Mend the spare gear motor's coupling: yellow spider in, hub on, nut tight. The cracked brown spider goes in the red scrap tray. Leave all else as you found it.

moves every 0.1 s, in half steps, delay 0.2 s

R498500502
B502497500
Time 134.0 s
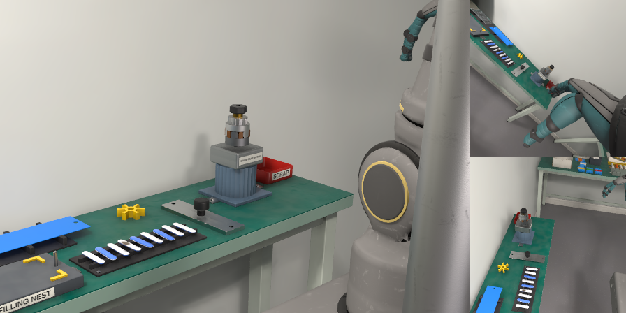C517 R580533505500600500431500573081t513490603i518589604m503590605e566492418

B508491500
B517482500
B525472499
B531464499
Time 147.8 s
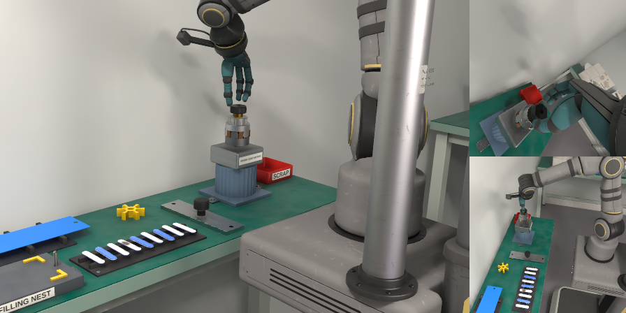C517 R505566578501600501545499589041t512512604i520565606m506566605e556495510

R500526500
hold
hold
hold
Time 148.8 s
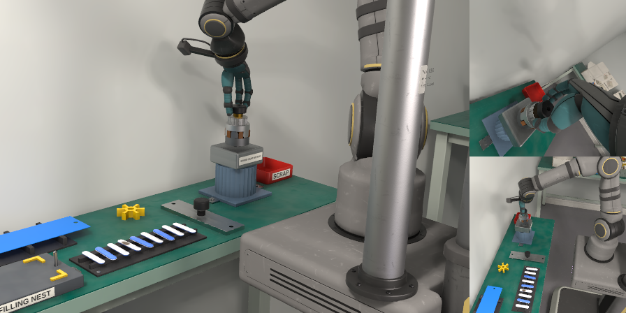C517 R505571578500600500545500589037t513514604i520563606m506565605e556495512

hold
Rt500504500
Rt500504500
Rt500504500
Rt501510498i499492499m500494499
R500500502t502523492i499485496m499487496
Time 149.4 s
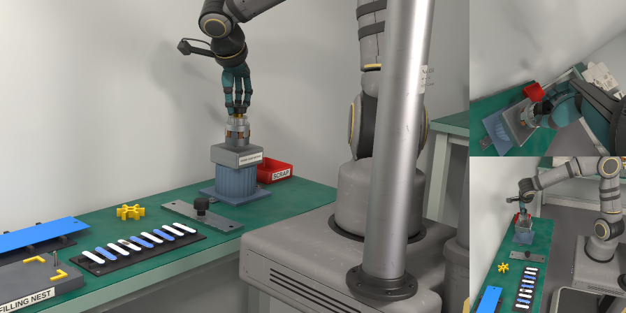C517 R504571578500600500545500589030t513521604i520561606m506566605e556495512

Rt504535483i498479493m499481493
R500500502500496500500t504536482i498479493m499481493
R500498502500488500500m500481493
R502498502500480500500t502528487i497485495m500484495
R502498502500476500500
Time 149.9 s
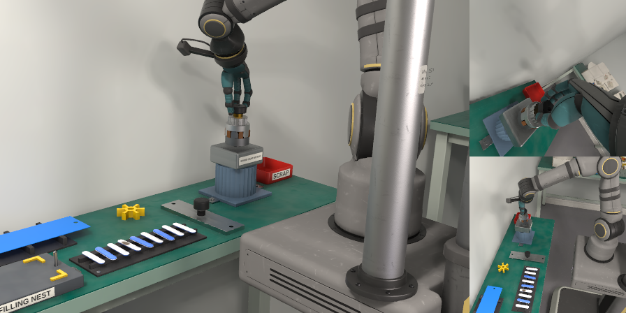C517 R504571578500600500544500590023t513524604i521557605m504563605e556495512

R502498502500474500500t503532484i496484494m500482494
R502498500500472500500t504536481i497481493m500480493
R502498500500472500500t505539478i497479492m500479492
R502498502500472500500
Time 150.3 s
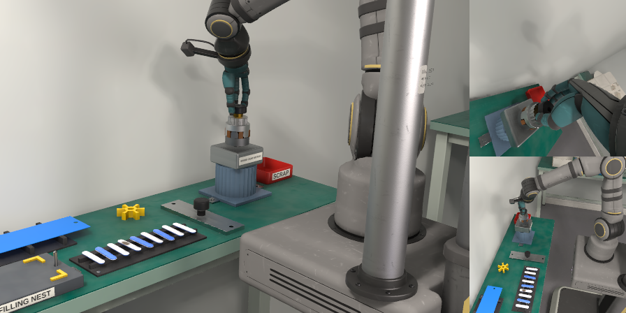C517 R504571578500600500531500595023t513524604i520557605m504563605e556494508

R500498502500474500500
R500498502500474502500t504539478
R500498502500472502500
R500498502500472500500
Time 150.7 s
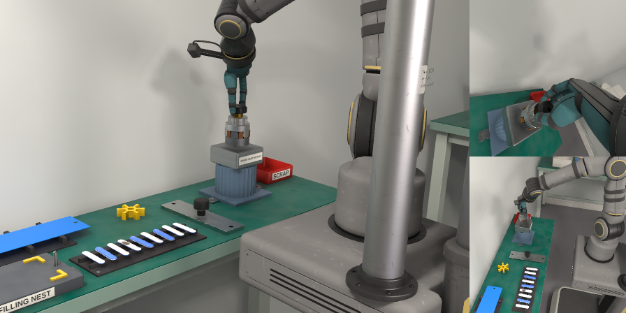C517 R504571577500600499515500599022t514524604i522555605m504562605e557493504

R500498504500472500500
R500498504500472500500t503538479i496481493
R500498504500472500500i496482493m501480492
R500498504500472500500t504540478i496481493m501479492
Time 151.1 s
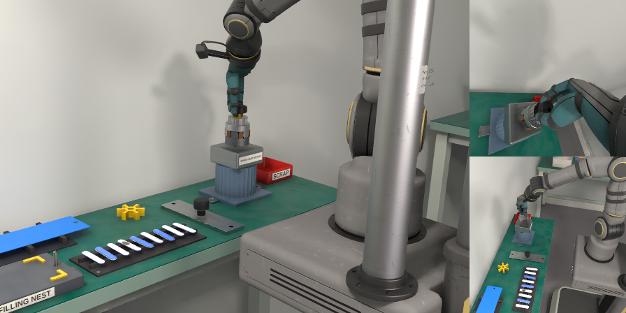C517 R504571577500600499499501600022t514524604i522555605m504562605e556492499

R500500504500466500500
R500500502498450502500t504540477
R500500502500434502500
R500500504500424502500
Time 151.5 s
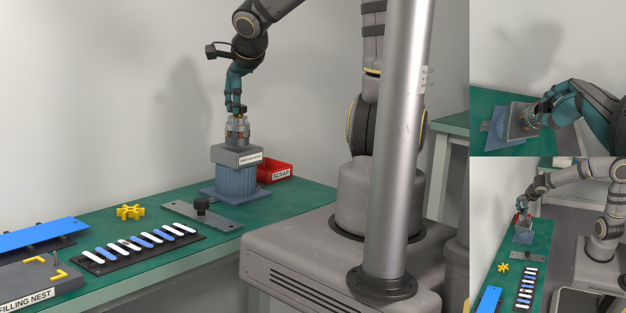C517 R504571577500600499481501598022t514524604i522554605m505562605e555492496

R504498506502418502500i496486494
R504498508502416502500
R502498508502410502500
R502498510502398502500t500537479
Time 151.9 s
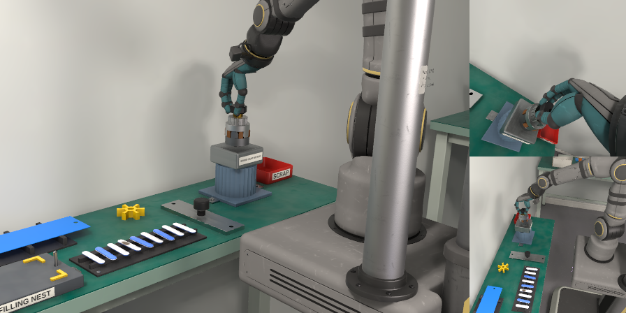C517 R504571576500600498441502581017t516526603i521550604m505561605e556492495

R502498510500386504500
R506496512500380504500t499531481i498486494m499480492
R508496510500378504500t497522486i498484493
R510496508500378502500i496482492m499486494
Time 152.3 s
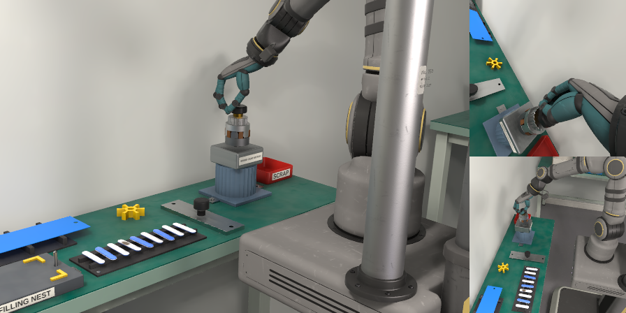C517 R503571576501600499406501533000t522544597i519548603m505553602e559493504

R512498508500378502500t497520487i495480492m500487494
R512498508500378502500t497520486i497478490m500488494
R514500508500378502500i493477490m500488494
R512502506500378500500i494475489m499487493
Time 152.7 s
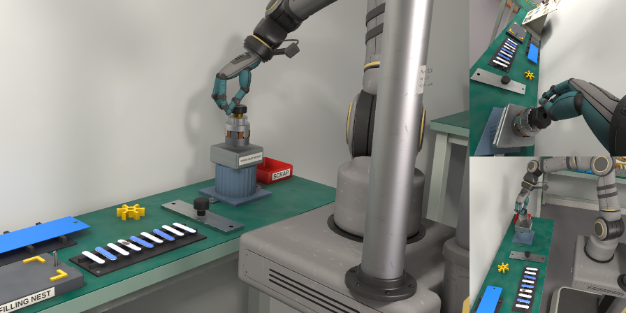C517 R503571576500600499407500463000t522548597i522551605m505547602e564500522

R512502508500396500500
R512502508500434500500
Rt499516488i494473488
Ri493472488
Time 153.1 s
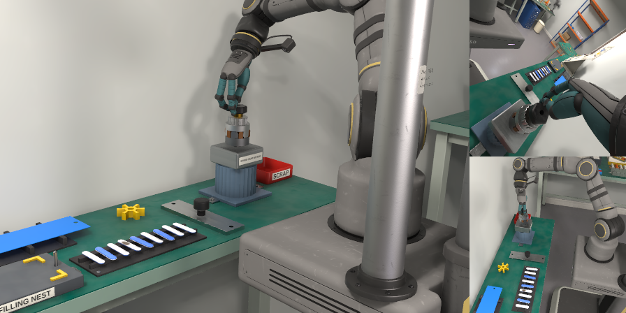C517 R504570576499600499449499414000t519552595i522553606m502543601e560511537

hold
hold
R510494508t499513490i494474488m503492495
R512484510500500496500t496495501i497487495m503502500
R512476510t494471508i499505498m503516503
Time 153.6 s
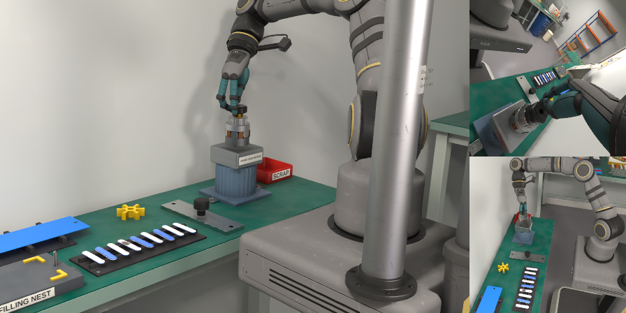C517 R504570576499600499456499410000t519552596i522553607m502543601e558514539

R512472512t494461509i499512499m502522504
R508482508t495461508i499513500m502520502
Rt498474503i499510500m502512501
Rt499489500i499504500m501504500
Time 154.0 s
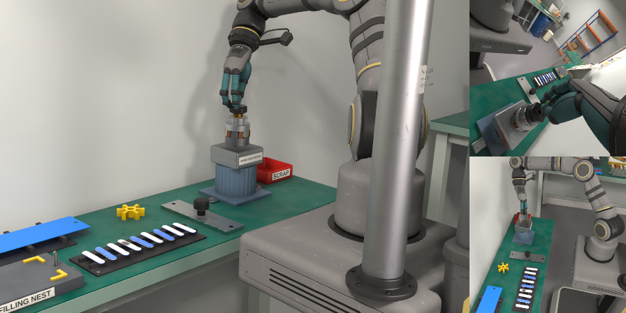C517 R505567577500600500456500410010t514534602i521557605m504556604e558514539

Rt500499500i500501500m500499500
hold
hold
R500498500502546500500
R498498500502590500500t500501500
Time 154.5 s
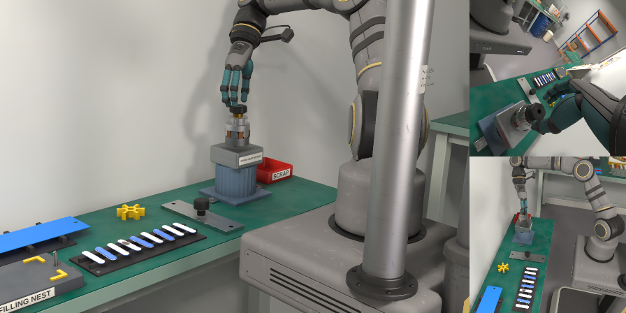C517 R505566577501600499456500410043t513511605i520566606m505567605e558514539

R500498498502626500500
R500498500500636500500
R500500500500640500500
R500500502500640500500
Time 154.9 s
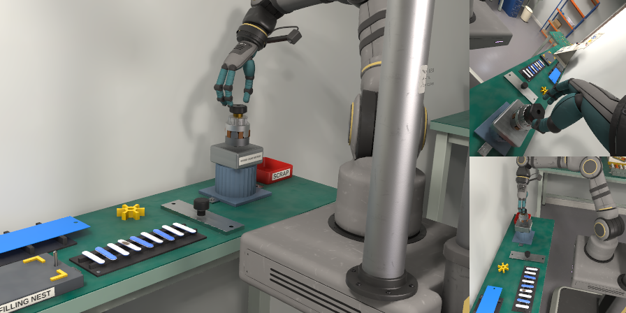C517 R505566577501600500425501434041t513512605i520566606m505566605e563506531

R500500502502640500500
R500500504502638500500
R502500504502630500500
R500500502502622500500
